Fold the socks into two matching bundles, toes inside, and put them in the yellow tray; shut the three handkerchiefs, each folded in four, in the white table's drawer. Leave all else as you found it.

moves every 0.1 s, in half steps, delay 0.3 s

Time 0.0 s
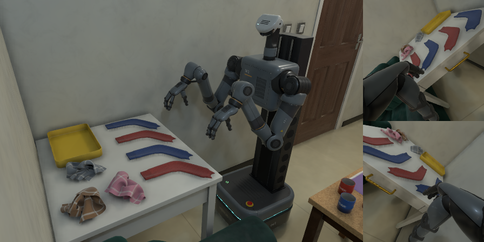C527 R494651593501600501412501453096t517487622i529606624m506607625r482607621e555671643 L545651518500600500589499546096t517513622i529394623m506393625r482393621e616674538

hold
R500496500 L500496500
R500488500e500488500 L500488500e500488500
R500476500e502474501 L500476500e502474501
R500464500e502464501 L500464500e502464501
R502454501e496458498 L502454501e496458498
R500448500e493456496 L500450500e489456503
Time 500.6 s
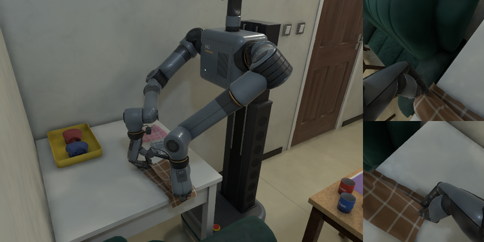C527 R465668475556579526436561453000t515542623i524549624m506550626r487547621e469602563 L497666432494585552474448581000t510446619i523463619m506440630r487452620e562550429

hold
hold
hold
L500500500
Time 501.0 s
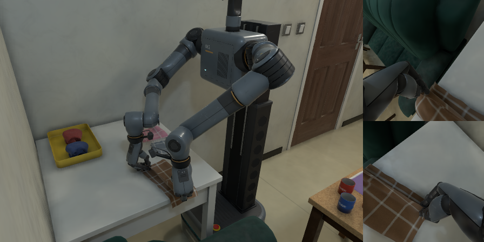C527 R464669474552580532436560453000t515542623i524549624m506550626r487547621e470601560 L498666432494585552474448581000t510446619i523463619m506440630r487452620e563550429

R500502500
R500504500
R500504500
hold
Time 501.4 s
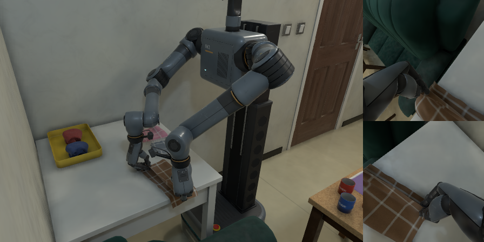C527 R464669474552580532436560453000t515542623i524549624m506550626r487547621e470601560 L498666432494585552474448581000t510446619i523463619m506440630r487452620e563550429

R500502500
R500504500
hold
hold
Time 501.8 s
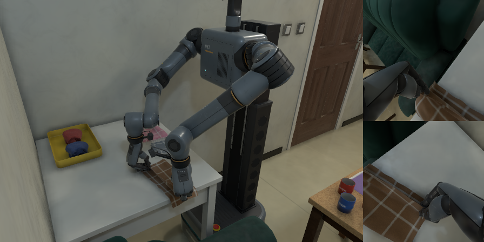C527 R464670474552580532436560453000t515542623i524549624m506550626r487547621e471601560 L498666432494585552474448581000t510446619i523463619m506440630r487452620e563550429

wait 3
R499502506 L497500505
R495502511 L494500510
R492502514 L493500512
R491502515 L494500513
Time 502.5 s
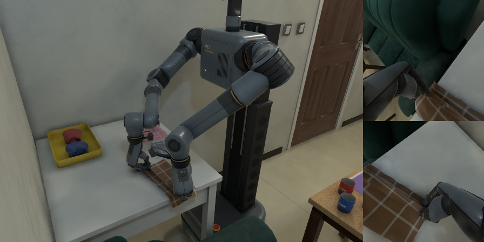C527 R464670474551580532435560453000t515542623i524549624m506550626r487547621e471601560 L498666433494585552474448581000t510446619i523463619m506440630r487452620e562550429

R493502515 L494500513
R494502513 L494500510
R496502510 L496500507
hold
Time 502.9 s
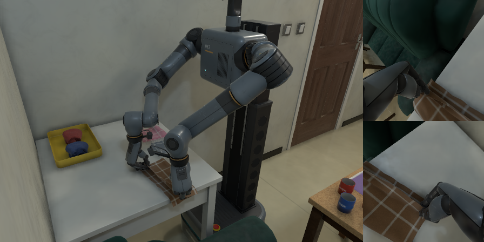C527 R462670477551580531435560453000t515542623i524549624m506550626r487547621e469602563 L496666435494585552474448581000t510446619i523463619m506440630r487452620e561550429

hold
hold
hold
R499496502 L503490502
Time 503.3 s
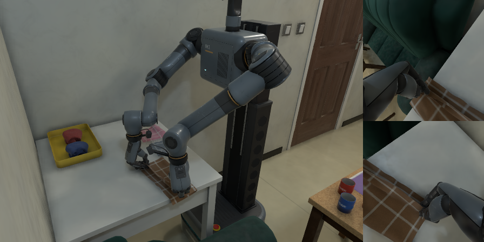C527 R462670478551580531436560453000t515542623i524549624m506550626r487547621e469602564 L496666437494585552474448581000t510446619i523463619m506440630r487452620e561550429

R499490502 L507482504
R501488503 L510478504
R502488501 L510480504
R500492500 L505488503
R500496500
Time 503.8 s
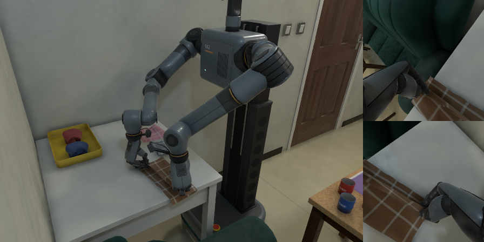C527 R462668479552580532436560453000t515542623i524549624m506550626r487547621e468602564 L497663437494585552474448581000t510446619i523463619m506440630r487452620e562549429

hold
hold
Rt507535481i498478488m500486492r500501500 L502500501m500523488
Rt505524488i499488494m500493495r500506500 Lt508488493i500499500m500516491r500494501
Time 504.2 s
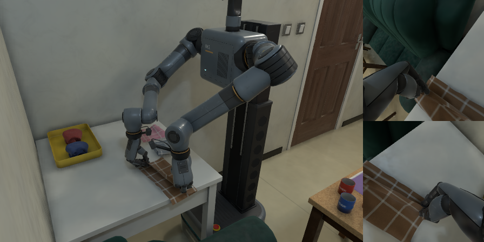C527 R462667478552580532436560453000t515542623i524549624m506550626r487547621e468602565 L497661438494585552474448581000t510446619i523463619m506440630r487452620e564548429

Rt503501498i500505499m500508499r499510500 Lt503511502i502482505m500500496r499485501
Rt502484501i501516501m500516499r498518500 Lt505527505i503469506m500492496r498481501
Rt502482501i502518500m500516499r499514500 Lt505531506i503468506m500491496r499487500
Rt502481501i502518499m500513499 Lt508534505i503472503m500491496r499491499
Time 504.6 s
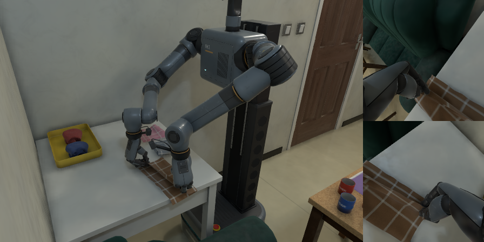C527 R462667479552580532436560453000t515542623i524550625m506551626r487550621e468602565 L498661438494585552474448581000t510445618i523463619m506439629r487450621e564548429

Rt500493501i501508500m500505500r499506500 Lt504516501i501488500m500496498r500495499
Rt500499500i500502500r500503500 Lt502504500i500497500m500499500
Ri500498501 Lt499497500i500501501m500501501
hold
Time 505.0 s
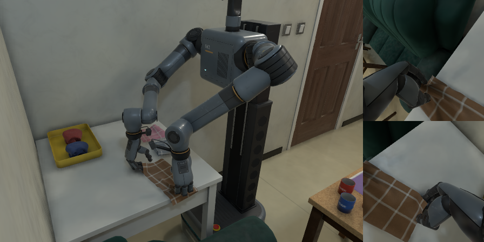C527 R462667479552580532436560453027t517525623i526569624m506568624r486565621e468602565 L498661438494585552474448581031t517477624i526430624m506430624r486433621e564548429

Li500502500
R500500500
hold
hold
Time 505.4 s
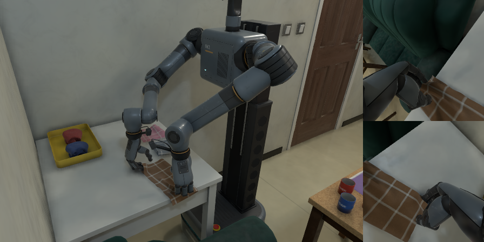C527 R462667479551580532436560453026t517525623i525568625m506568625r486568621e468602565 L498661438494585552474448581030t517477624i526430625m506430625r485430621e564548429

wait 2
R497494498 L499494494
R491486495 L497486489e499488502
R486478492 L498478485
R485474491 L497474482
R483470489496502502500 L501472484497504498500
R483470489492504505500 L503470488494508499500
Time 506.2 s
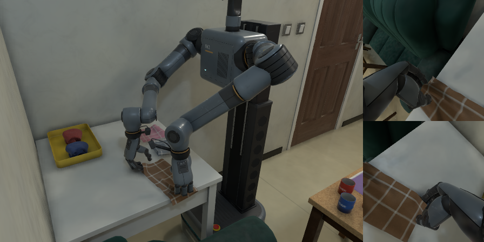C527 R460665478552580532436560453026t517525623i525568625m506568625r486568621e468600563 L497659436494585552474448581030t517477624i526431625m506430625r485430621e565546429

R481470493489504507500 L504470490492512498500
R481468493485504509500 L504472490488516497500
R483470494483504508500 L504472490488516497500
R483472494484504507500 L504474493488516497500
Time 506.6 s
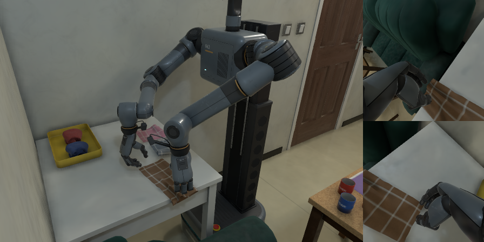C527 R457660476551581529434558452026t517525623i525568625m506568625r486568621e466598563 L497654433496586550476450583030t517477624i526431625m506430625r485430621e567544429

R485476493487504506500 L502480497490514496500
R490482496492502505500 L502484497494510499500
R497492498496500502500 L501492498
hold
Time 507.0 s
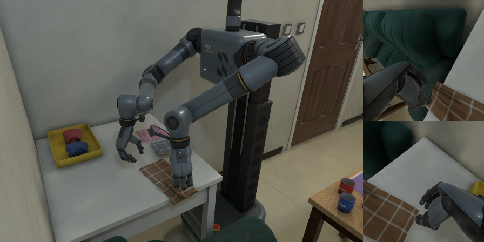C527 R452652473545588516428547448026t517525623i525568625m506568625r486568621e463598569 L498647430504591542487459590030t517477624i526431625m506430625r485430621e569541430

R500500500
hold
hold
Le507514497
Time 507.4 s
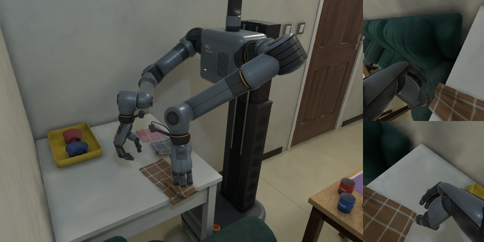C527 R451651473544589514428544447026t517525623i525568625m506568625r486568621e463598570 L499646430506591540490461591030t517477624i526431625m506430625r485430621e570540430

Le519532493
Le524542491
Le526542492
Le522540495
Le517540496
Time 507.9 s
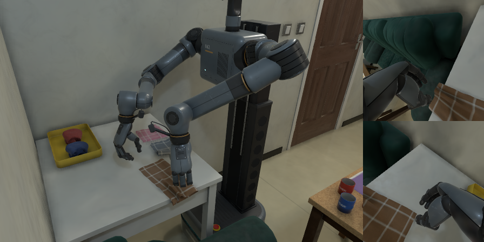C527 R451651473544589514428544447026t517525623i525568625m506568625r486568621e463599570 L499646430506591540490461591030t517477624i526431625m506430625r485430621e573546428

Le518542497
Re500500500 Le517544499
Re499500502 Le516546501
Re499498502 Le515544502
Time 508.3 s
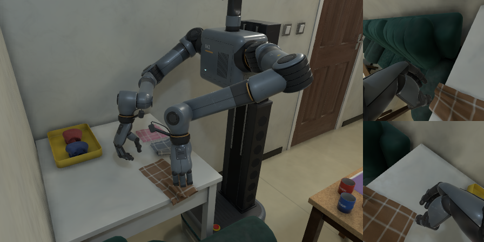C527 R451651473544589514427544447026t517525623i525568625m506568625r486568621e463599570 L498646430506592540490461591030t517477624i526431625m506430625r485430621e576553428

Le512546503
L502500501e516548505
Le512554507
Le513558510
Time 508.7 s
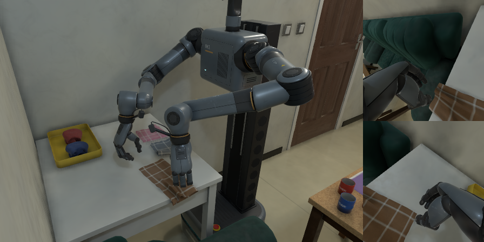C527 R451651473544589514428544447026t517525623i525568625m506568625r486568621e463598570 L498646430506591540490461591030t517477624i526431625m506430625r485430621e581565428

Le510562514
Le506568518
R497500501 L502502501498502499500t500503500i500496500m500497500r500496500e506560518
R491498504498500503500 L503500499494506501500t500509500i501491500m500491500r499491500e507532511
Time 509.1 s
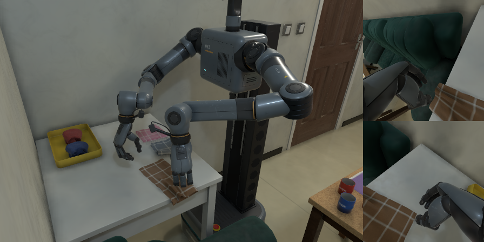C527 R451651473544589514428544447026t517525623i525568625m506568625r486568621e463598570 L499646430505591540490461591030t517477624i526431625m506430625r485430621e583574429

R482496506497502505500 L502498497492514505500t500513500i501486500m500487500r499487500
R474494508496502507500 L505498496489524507500m500489500r499489500
R466492510494500510500 L508498495484530507500
R465492511493500512500 L508498495483532508500i500498500
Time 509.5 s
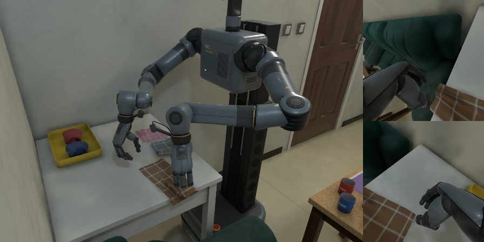C527 R450651473542590513427542447026t517525623i525568625m506568625r486568621e463598570 L499646429506593538493463593040t517481624i526425625m506425625r485425621e585585432

R465492511495502511500 L508498495485534509500
R466492510495502511500 L508498495485534509500
R466494510493500512500 L509498496483532508500
R466496510493500512500 L509500496483532508500
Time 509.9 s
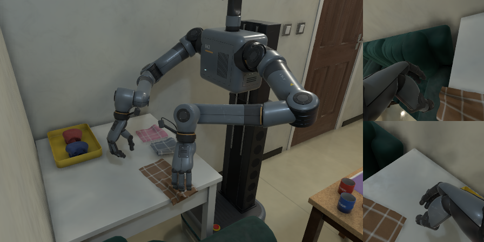C527 R442649475536593509423535446026t517525623i525568625m506568625r486568621e461598574 L500646428508596525517474595057t517490624i527416625m506416625r484416621e591582432

R466496510494502510500 L508500498483532508500
R468498511494502510500e491494518 L506500499485532509500
R469500512494500510500 L507500497486534510500
R467498512494500510500 L508500498488534509500
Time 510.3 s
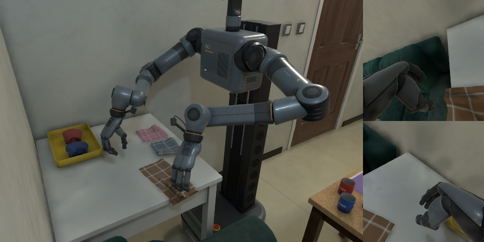C527 R433648477527596503420524445026t517525623i525568625m506568625r486568621e460598579 L502645426505599509545489589057t517490624i527416625m506416625r484416621e600576433

R465498511495502509500 L507500500489534510500
R462500512496502510500 L507502500489534510500
R464500513496500510500 L507502497490534508500
R464500513495500509500 L507502497490534508500
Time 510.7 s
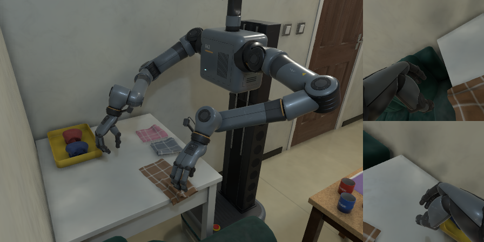C527 R426648480520598499418516445026t517525623i525568625m506568625r486568621e458597583 L504645426499600499567501574057t517490624i527416625m506416625r484416621e606569434

R465500511494502510500 L508502498491536511500
R472500511495502509500 L507502500491536511500
R478500510495502509500 L507504500490534508500
R484500507495502509500 L508504498490534508500
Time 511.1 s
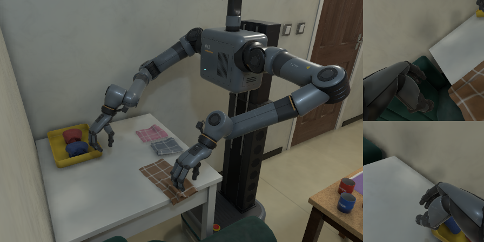C527 R418648482514599496417509445026t517525623i525568625m506568625r486568621e458597585 L505646425493600493582510556057t517490624i527416625m506416625r484416621e610564436

R492500505495500509500 L510504499491534511500
L511506502491534515500
L513510501489532517500
L515512498489530517500
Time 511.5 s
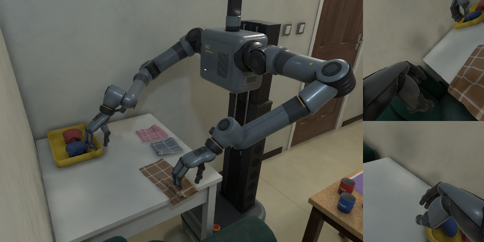C527 R414648484506599492416501445026t517525623i525568625m506568625r486568621e458598588 L506646425482598489594521527057t517490624i527416625m506416625r484416621e615560438

R500500500 L517512496490530517500
L515514498489530517500
L516518501489530517500
L516518501488530519500
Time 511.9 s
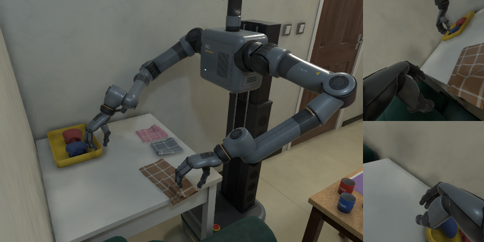C527 R414648484506599491416500445026t517525623i525568625m506568625r486568621e458598589 L509648425466593488594534502057t517490624i527416625m506416625r484416621e625576447

L513520501488530519500e503568542
L513520501489532517500e491558530
L511522502489532517500
L511522502493528519500
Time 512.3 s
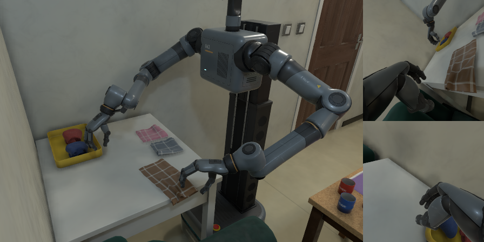C527 R414648484506599491416500445026t517525623i525568625m506568625r486568621e458598589 L511651425452587489587545480057t517490624i527416625m506416625r484416621e629589455

L510526504498524522500
L509528505504520528500
L507532507507518530500
L505538508509518531500
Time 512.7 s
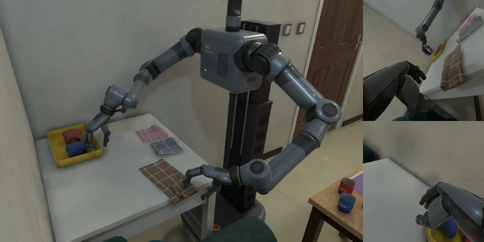C527 R414648484506599491416500445026t517525623i525568625m506568625r486568621e458598589 L514656426438578496573555459057t517490624i527416625m506416625r484416621e626601461

L501544510509518531500
L500548512509518531500
L501546514508516529500
L500536512507514523500
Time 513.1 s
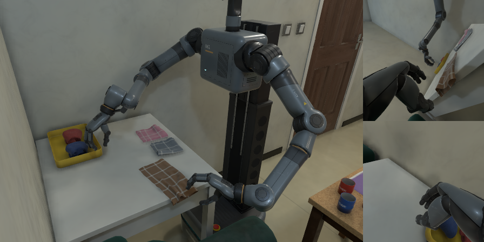C527 R414648484505599491416500445026t517525623i525568625m506568625r486568621e458598589 L515664428420559511548574453057t517490624i527416625m506416625r484416621e614614464

L499526509504510517500
L498514503
L500504500502502501500
hold
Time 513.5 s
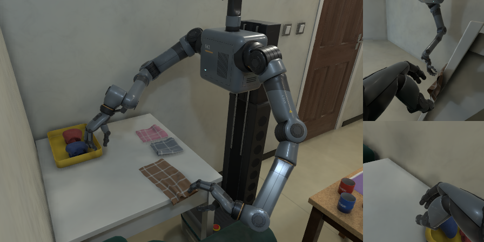C527 R414648484505599491416500445026t517525623i525568625m506568625r486568621e458598589 L515672431412541522528584453057t517490624i527416625m506416625r484416621e598620463

hold
L496502507
L490506513
L485510521499500497500
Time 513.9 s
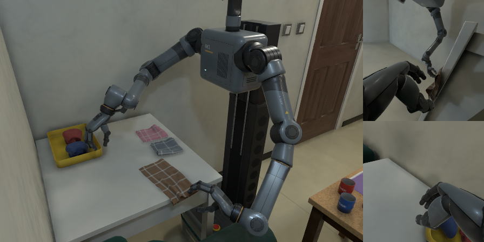C527 R414648484506599491416500445026t517525623i525568625m506568625r486568621e458598589 L515672431412540523527585454057t517490624i527416625m506416625r484416621e597621463

L480510525
L478506529
L476502527
L474502526
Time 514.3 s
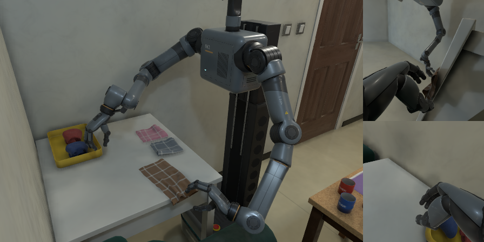C527 R414648484506599491416500445026t517525623i525568625m506568625r486568621e458598589 L512674434412542523528584454057t517490624i527416625m506416625r484416621e597621464

L475500525
L480498521
L486500515
L493500507
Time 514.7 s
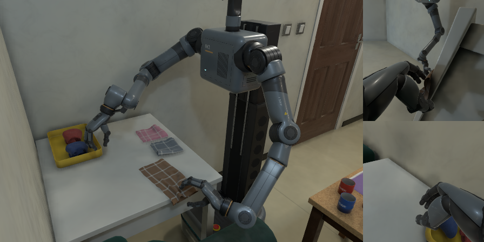C527 R414648484506599491416500445026t517525623i525568625m506568625r486568621e458598589 L506674441412542523528584454057t517490624i527416625m506416625r484416621e597623467

hold
hold
L501498498t500497500i500503500m500503500r500503500
L502496497t500494500i500505500m500505500r500505500
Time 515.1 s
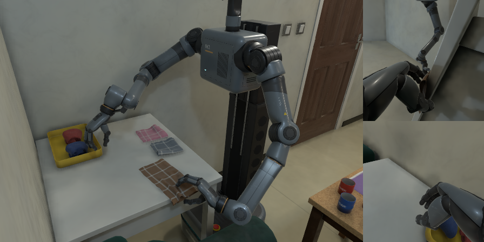C527 R414648484506599491416500445026t517525623i525568625m506568625r486568621e458598589 L504674443412542523528584454057t517490624i527416625m506416625r484416621e597624468

L502496497m500505500
L502496497i500505500m500505500r500505500
L502496497t500496500i500505500m500505500r500505500
L502496497i500505500m500505500r500505500
L502496497t500496500i499505500m500505500r500505500
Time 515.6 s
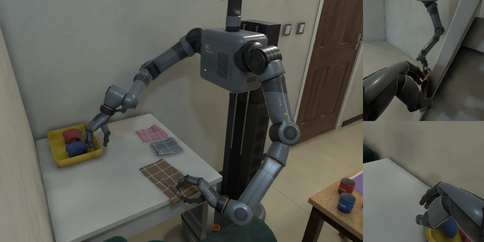C527 R414648484506599491416500445026t517525623i525568625m506568625r486568621e458598589 L504674442412542523528584454048t517485624i526421625m506421625r484420621e598623467

L502496497t500496500i499505500m500505500r500504500
L502496497t500496500i499505500m500505500r500504500
L502494497t500496500i499506500m500505500r500504500
L502494497t500496500i499506500m500505500r500504500
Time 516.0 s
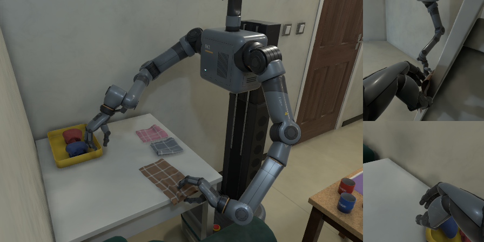C527 R414648484506599491416500445026t517525623i525568625m506568625r486568621e458598589 L505673441412542523528584454037t517481624i526427625m506428625r485427621e598623467

L502496497t500495500i499506500m500505500r500504500
L502496497t500495500i499506500m500505500r500504500
L502496497t500495500i499506500m500505500r500504500
L502496497t500495500i499506500m500505500r500504500
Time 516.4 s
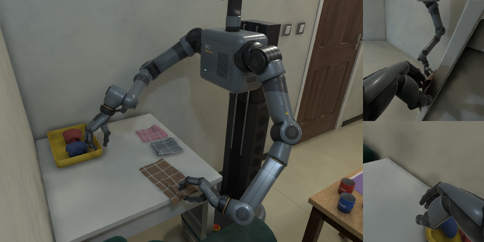C527 R414648484506599491416500445026t517525623i525568625m506568625r486568621e458598589 L505672440412542523528584454027t517477624i525434625m506433625r485431621e599623467

L502496497t500495500i499506500m500505500r500504500
L503496495t500495500i499506500m500505500r500504500
Lt500495500i499507500m500505500r500504500
L501498498t500495500i499507500m500506500r500504500
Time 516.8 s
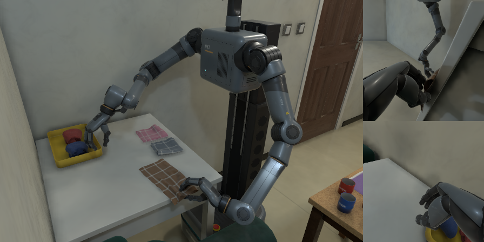C527 R414648484506599491416500445026t517525623i525568625m506568625r486568621e458598589 L505671440412542523528584454015t517471624i525441625m506439625r486436621e599622466

Lt500495500i499507499m500506500r500504500
Lt500494500m500506500r500504500
Lt500494500i500504499m500506500r500504500
Lt500493499m500505499r500504500
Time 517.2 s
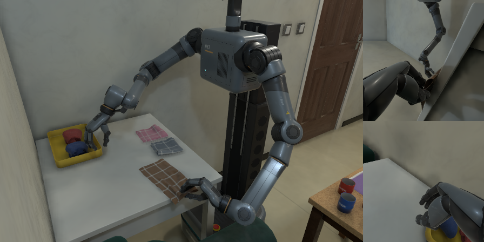C527 R414648484506599491416500445026t517525623i525568625m506568625r486568621e458598589 L506670439412542523528584454001t517465624i524449625m506446625r486441621e599622466

Li500505498m500503498r501507500
Lt501485495i499509496m500505497r501508500
Lt502478492i499513495m500506497
Lt503476491i499514494m500507497
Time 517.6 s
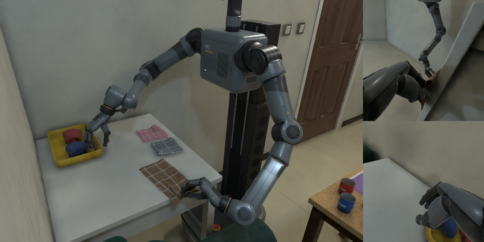C527 R414648484506599491416500445026t517525623i525568625m506568625r486568621e458598589 L506670439412542523528584454000t516464625i524449625m506450626r487445621e599622466

hold
hold
L499488502493498496500
L496474502488498493500
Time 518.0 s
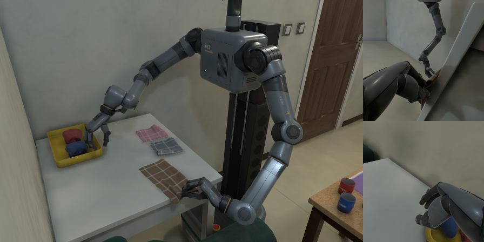C527 R414648484506599491416500445026t517525623i525568625m506568625r486568621e458598589 L506670439412542523528584454000t516463625i524448625m506451625r487453621e599622466

L496458507481500488500
L493450512476500485500
L489448517474500484500
L486450522476500483500
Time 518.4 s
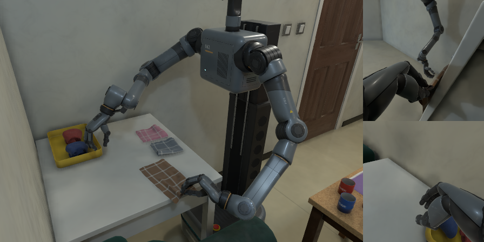C527 R414648484506599491416500445026t517525623i525568625m506568625r486568621e458598589 L505667439414547520531580449000t516463624i524448625m506451625r487453621e603621466

L483450524474500481500
L479454530473500483500
L476458535474500484500
L475462536474500484500
